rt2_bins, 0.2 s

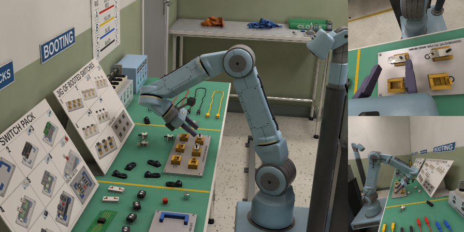R 352 -59 54, -78 -2 -63, -2 100 -1, 56. Base. Camera 195 1543 730, 13 -92 -36, -99 -15 2

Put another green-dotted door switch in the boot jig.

0 155 124 127 129 120 140 57 128 128 128
